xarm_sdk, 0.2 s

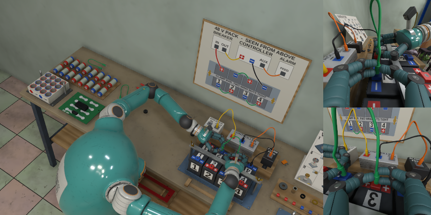R 661 -32 156, 52 79 -31, 85 -52 10, 3, tips 0 -12 128, 12 7 130, -12 9 130. L 601 16 156, 68 -69 -25, -71 -71 0, 4, tips 0 12 130, 12 -8 131, -12 -10 132. Base. Camera -16 -955 1603, 19 66 -73, 97 -22 5
right.set_servo_cartesian([660.9, -31.6, 155.7, 163.2, -70.8, 74.6])
right.set_gripper_position(19)
right.move_thumb(0.0, -12.1, 128.3)
right.move_index(11.5, 6.9, 130.1)
right.move_middle(-11.5, 8.8, 130.3)
left.set_servo_cartesian([601.2, 15.9, 155.8, 179.4, -75.6, -44.4])
left.set_gripper_position(26)
left.move_thumb(0.0, 11.9, 130.1)
left.move_index(11.5, -7.8, 131.3)
left.move_middle(-11.5, -10.4, 131.7)
base.move(0.0, 0.0, 0.0)

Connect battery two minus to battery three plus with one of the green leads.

right.set_servo_cartesian([661.0, -31.6, 138.1, 164.7, -70.4, 73.4])
right.set_gripper_position(0)
right.move_thumb(0.0, 9.5, 112.0)
right.move_index(11.5, -11.7, 117.7)
right.move_middle(-11.5, -11.5, 116.9)
left.set_servo_cartesian([601.6, 14.8, 137.6, 177.5, -75.0, -42.5])
left.set_gripper_position(0)
left.move_thumb(0.0, -11.6, 110.6)
left.move_index(11.5, 12.5, 116.9)
left.move_middle(-11.5, 12.2, 117.1)
base.move(-0.1, 0.1, 0.0)
